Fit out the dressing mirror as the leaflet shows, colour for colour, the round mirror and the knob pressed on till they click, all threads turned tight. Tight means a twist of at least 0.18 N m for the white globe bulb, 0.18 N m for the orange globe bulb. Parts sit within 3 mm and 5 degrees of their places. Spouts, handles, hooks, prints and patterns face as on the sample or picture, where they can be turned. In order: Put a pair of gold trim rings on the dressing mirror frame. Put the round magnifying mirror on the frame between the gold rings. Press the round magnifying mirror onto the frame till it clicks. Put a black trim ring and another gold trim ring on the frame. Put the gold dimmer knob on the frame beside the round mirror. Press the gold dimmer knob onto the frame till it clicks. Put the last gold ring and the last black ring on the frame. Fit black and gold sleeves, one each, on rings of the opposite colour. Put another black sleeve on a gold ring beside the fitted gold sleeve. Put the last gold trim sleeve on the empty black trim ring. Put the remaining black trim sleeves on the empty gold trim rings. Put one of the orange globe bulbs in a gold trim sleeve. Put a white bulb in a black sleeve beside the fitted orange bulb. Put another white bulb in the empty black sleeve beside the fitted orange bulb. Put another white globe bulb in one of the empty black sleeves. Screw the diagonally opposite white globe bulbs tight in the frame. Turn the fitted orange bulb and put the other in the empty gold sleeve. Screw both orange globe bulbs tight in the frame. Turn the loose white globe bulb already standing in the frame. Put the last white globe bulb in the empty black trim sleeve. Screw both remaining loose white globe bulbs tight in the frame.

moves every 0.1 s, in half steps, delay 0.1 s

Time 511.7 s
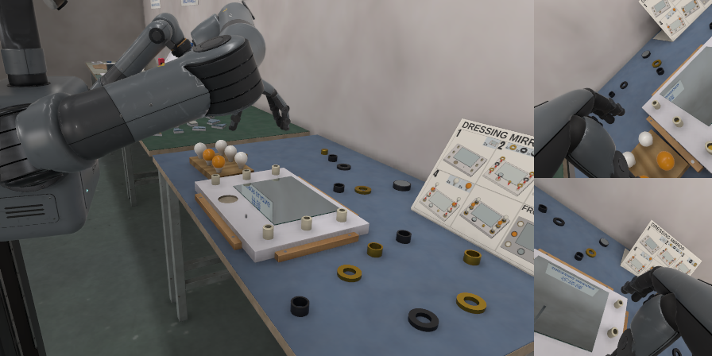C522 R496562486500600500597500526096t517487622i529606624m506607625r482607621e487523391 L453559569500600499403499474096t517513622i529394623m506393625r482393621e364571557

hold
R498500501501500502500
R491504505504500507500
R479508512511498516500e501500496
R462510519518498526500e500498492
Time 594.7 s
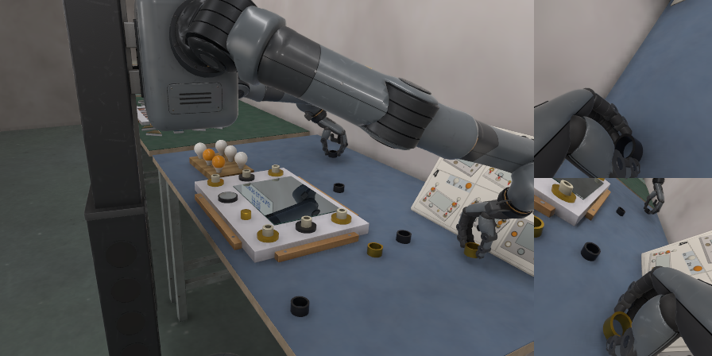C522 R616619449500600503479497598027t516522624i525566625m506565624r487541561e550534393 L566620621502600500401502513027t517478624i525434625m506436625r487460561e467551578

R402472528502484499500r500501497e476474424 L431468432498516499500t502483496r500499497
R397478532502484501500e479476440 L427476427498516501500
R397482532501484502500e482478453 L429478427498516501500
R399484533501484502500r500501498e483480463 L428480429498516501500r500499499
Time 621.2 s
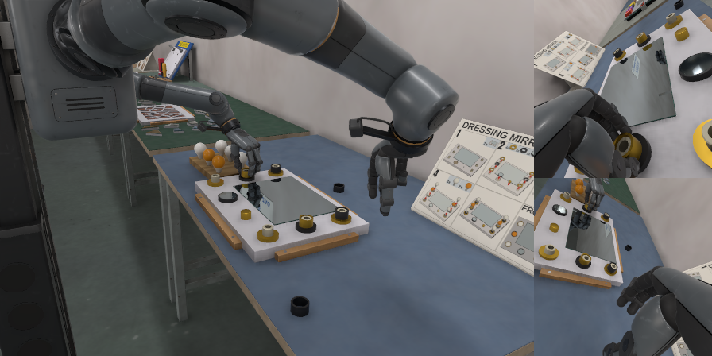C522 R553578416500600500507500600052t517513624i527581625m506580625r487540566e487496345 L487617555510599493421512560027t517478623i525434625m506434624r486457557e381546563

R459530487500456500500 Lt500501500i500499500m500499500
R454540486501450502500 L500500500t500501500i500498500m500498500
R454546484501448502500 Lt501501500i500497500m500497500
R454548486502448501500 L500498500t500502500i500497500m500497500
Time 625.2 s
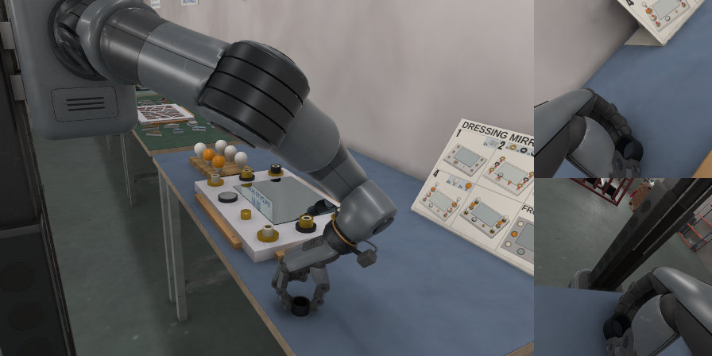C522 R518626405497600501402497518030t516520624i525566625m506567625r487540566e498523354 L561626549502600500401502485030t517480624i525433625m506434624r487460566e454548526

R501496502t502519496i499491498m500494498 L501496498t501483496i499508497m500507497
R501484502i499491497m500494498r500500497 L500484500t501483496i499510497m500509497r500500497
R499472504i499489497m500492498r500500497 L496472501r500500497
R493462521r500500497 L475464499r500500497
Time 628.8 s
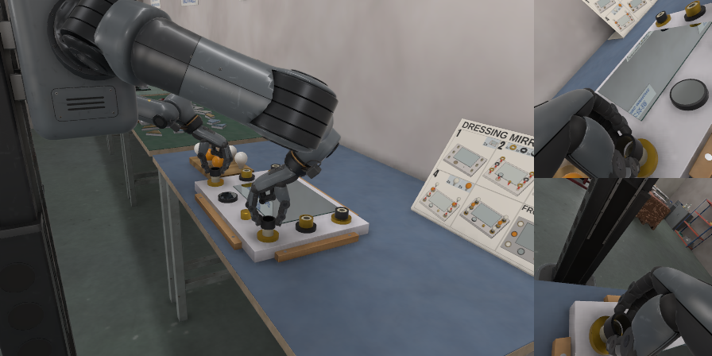C522 R503612460498600500402498518028t516522624i525566625m506566625r487542557e510533380 L463613545501600500400501493027t517478623i525434625m506435624r487458557e351545549

R500520500 L500518500
R500518500 L500516500
R500514500 L500514500
hold
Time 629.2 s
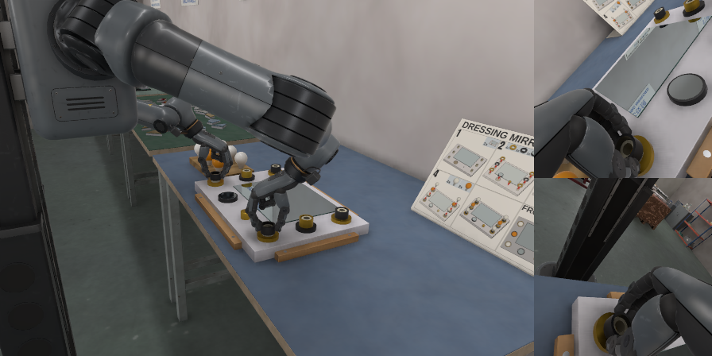C522 R503616460498600500402498518028t516522624i525566625m506566625r487542557e510535381 L463616545501600500400501493027t517478623i525434625m506435624r487458557e351547548

R500502500 L500502500
Lt502483496m500507498r500499499
hold
Rt501513497i499493498m500495498r500501500 Lt501487497i499507498m500506498
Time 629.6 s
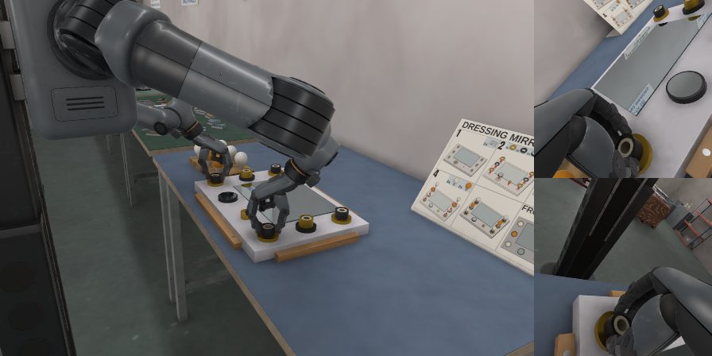C522 R503616460498600500402498518028t516522624i525566625m506566625r487542557e510535381 L463617545501600500400501493027t517478623i525434625m506435625r486457556e351547548

R500500500t500505499i500498499m500498499r500501500 Lt500496499i500502499m500502499r500500501
R500498500t500499500i500501500m500501500r500499500 L500498500t500501500i500499500m500500499r500501501
Rt500499500i500501500m500501500r500499500 Lt500501500m500499500
Rt500498500i500502500m500502500 Lt500501500i500498500m500498500
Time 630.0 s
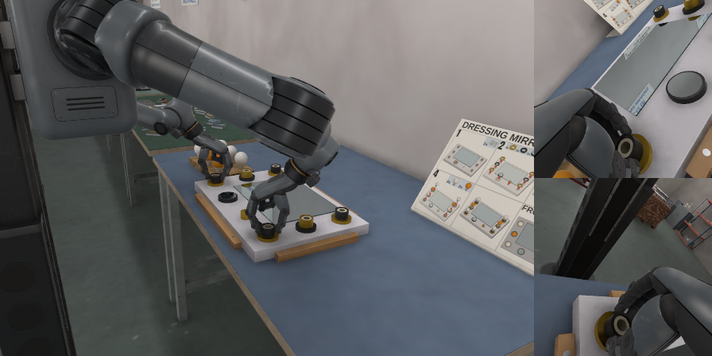C522 R503616460498600500402498518031t516520624i525568625m506567625r487542557e510535381 L464617545501600500400501493030t517480624i525432625m506434624r487458557e351547548

Rt500498500i500502500m500502500 Lt500502500i500497500m500497500
R500498500t500495500i501507500m500507500r500500502 L498498501t500505500i501493500m500493500r500500501
R500496500t501491500i501511500m500511500r500499505 L500496500t500510500i501488500m500487500r500501505
R502492499t501494500i501510500m500510500r500499505 L500492500t500513500i501485500m500484500r500501505
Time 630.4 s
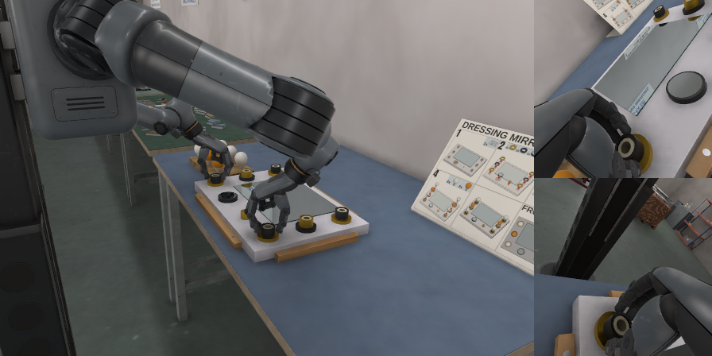C522 R503616460498600500402498518040t516517624i526573625m506572625r487542558e510535381 L463617545501600500400501493039t516483624i526427625m506428625r487458558e351547548

R505478496500504500500t500498500r500499506 L501482502501500502500t500511500i501487500m500486500r500501506
R511464488500510500500r500499505 L498470509501502502500t500505500r500501505
R533454470500520500500e499460461 L500462529501504502500
R553450452500530500500r500500502 L498462551499506504500r500500502
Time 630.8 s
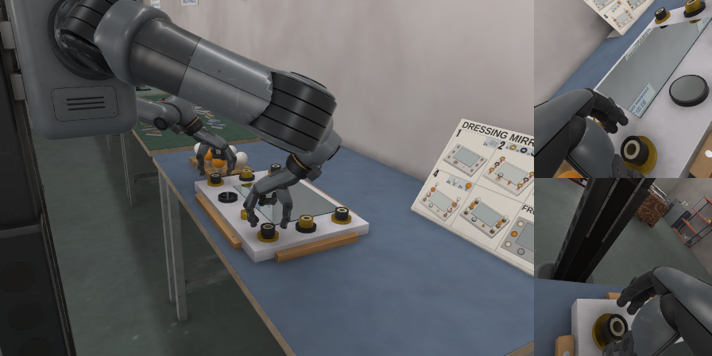C522 R505610459498600500403498523051t516513624i527581625m506580625r487540565e510530376 L463612546501600500400501494066t516495624i527412625m506412625r487460565e351541552

R566450441500536500500 L499464569500508506500
R570454438500538500500 L499466577500508508500
R572456438500538500500 L499472575500508506500
R574456437499538498500 L499478571500508506500
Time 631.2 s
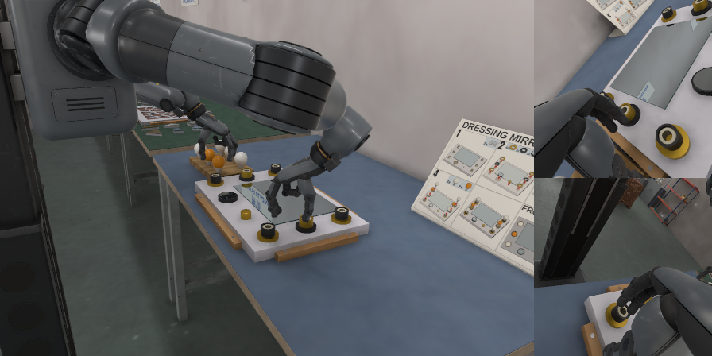C522 R519599446499600501413498548051t516513624i527581625m506580625r487540567e505520362 L463604562496600500400496500067t516495624i527412625m506412625r487460566e356524562

R571456436498538499500 L499490556
R571456436498538501500 L500500537499502502500
R571456436500538500500e480458473 L499504517501502502500
R572456438499538498500
